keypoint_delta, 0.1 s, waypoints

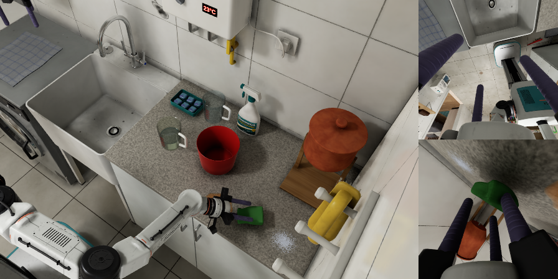R 147 1277 573, 87 50 7, -50 87 2, 57. L -705 841 1179, 0 100 0, 82 0 -58, 116. Camera 1344, 0 81 59, 100 0 0

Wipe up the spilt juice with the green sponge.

R444499511490506544494498532 L500500501500501499500501499
